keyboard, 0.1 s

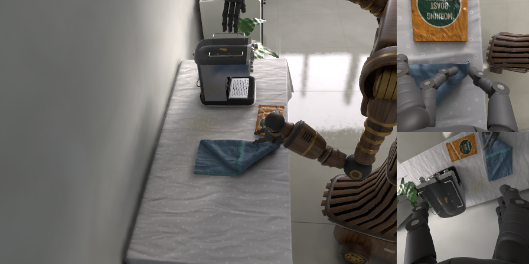R 59 770 1357, 0 100 0, -42 0 -91, 126, tips 0 -75 145, 23 74 147, 0 74 147, -23 74 147. L 194 1248 1119, 12 91 39, 96 0 -30, 17, tips 0 19 145, 23 -97 134, 0 -16 146, -23 -97 134. Camera 1290, -9 71 70, 99 12 0

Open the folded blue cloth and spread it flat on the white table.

L> a5 r9 q3 z18
